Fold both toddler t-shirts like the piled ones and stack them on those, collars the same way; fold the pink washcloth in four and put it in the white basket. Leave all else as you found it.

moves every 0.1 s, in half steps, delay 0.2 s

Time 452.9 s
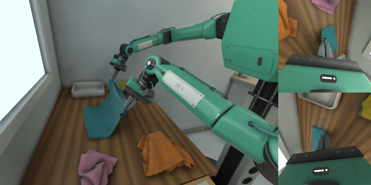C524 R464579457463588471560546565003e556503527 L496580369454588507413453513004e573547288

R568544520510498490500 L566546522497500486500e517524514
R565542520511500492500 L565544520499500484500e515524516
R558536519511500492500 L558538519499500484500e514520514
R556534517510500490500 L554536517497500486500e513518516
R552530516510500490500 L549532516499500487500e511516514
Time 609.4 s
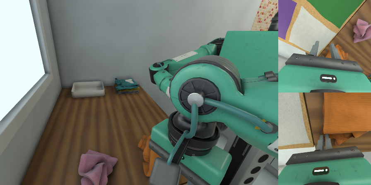C524 R555611332498600505455494589006e530547418 L520570287500600501430500572040e599529239

R501484504 L491496503499496501500
R501480504497498500495 L493496504
R501476504497498500500 L493496507500498500500
R501468510 L491498508500496500500
R500458520497500497500 L490498510
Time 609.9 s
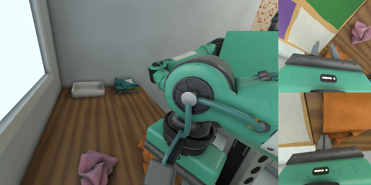C524 R555607332498600502454497589003e529546420 L518570287500600500428500570037e597529240

R500450531 L490498510500496500500
R498446538 L490496513500496500500
R498450544497500500500 L490498515500496500500
R497456548 L490498518499496501497
R495466552499500499500e484480549 L491498520499494501500
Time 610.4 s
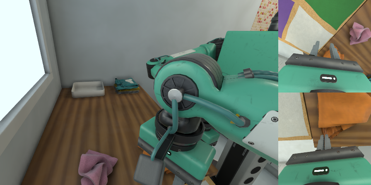C524 R554596339499600501454499589003e525541428 L515570289500600500426500567037e594530242

R494472554 L493498521500494500500
R493476558500498500500 L494498525500494500500
R490478564 L494500528500494500500
R490482569501498499500 L491502534500492500500
R488484573501498499500 L491504540500492500500e473502518
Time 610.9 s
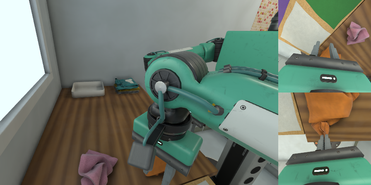C524 R552588353500600499453501588003e521537442 L513570294500600500423500563034e590531245

R485486573 L491504545500492500500e470502521
R485488571500498500500 L490504549500494500500e467504524
R485492571 L490508555500494500500
R484496569500498500500 L488510559500492500500
R483498565 L488510562500492500500
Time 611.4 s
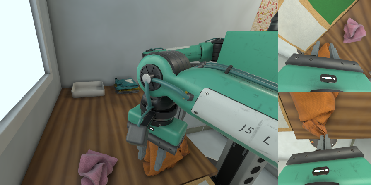C524 R549585371500600499451501587003e521535462 L510572305500600500419500558034e582532250

R484500561 L490510564500492500500
R484502561e515492564 L490512566499494501500
R484502561e517488565 L490512569499494501500
R485504556 L490512569500494500500
R485504554 L490514569500492500500
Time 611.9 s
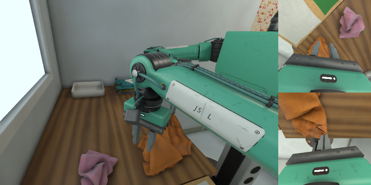C524 R544585387500600499451501587003e525533480 L506575322500600500415500552034e572535260

R486506551 L490514569500492500500
R487506549 L491512571500494500500
R487508547 L492510566500496500500e467506546
R488508542 L492512564501496501500e470502544
R488508540 L494512559501494501500e473506544
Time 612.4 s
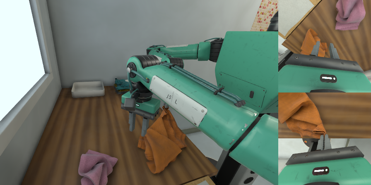C524 R540587401500600499451501587003e531532495 L503579340500600499412501547034e563538272

R490508535 L494510557
R490508532 L495508552500496500500
R493508527 L497508545500496500500
R497504517 L498504527
hold
